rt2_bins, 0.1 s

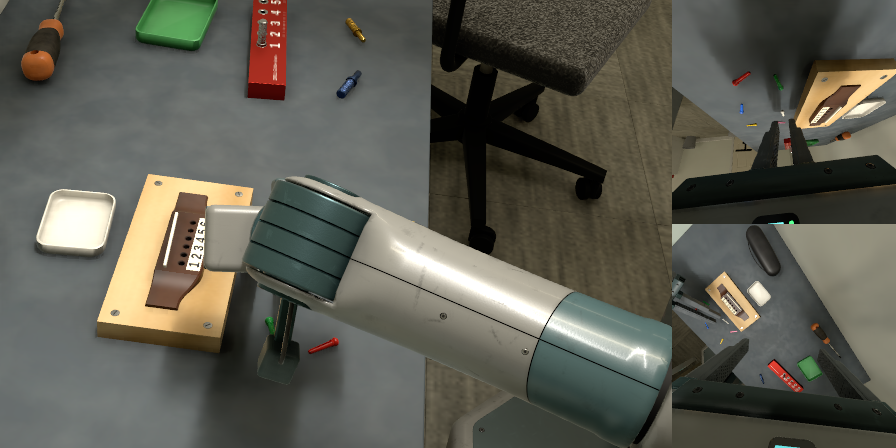R 548 -471 279, 0 0 -100, 0 -100 0, 128. L 547 -211 43, -45 -62 -64, 81 -59 0, 18. Camera 1041 338 669, -56 -54 -63, -76 65 11

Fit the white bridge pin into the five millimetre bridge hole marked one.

0 128 128 128 128 128 128 0 127 126 124 128 128 128 218
